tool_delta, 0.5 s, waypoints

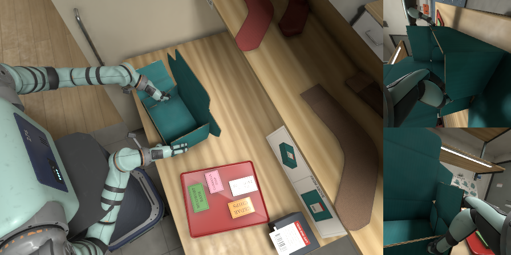R -49 822 284, 42 73 54, 91 -37 -20, 81, tips 13 -8 102, 18 89 104, 4 90 106. L -90 854 519, 56 73 39, -63 8 77, 0, tips 10 -34 103, 18 -42 105, 5 -43 105. Base. Camera 912, 2 92 40, 100 -2 0

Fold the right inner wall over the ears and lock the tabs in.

R508496503496499498500t502502500i501503498m500500500 L506501506499502499500t508466479i497525485m499512493 B500500499
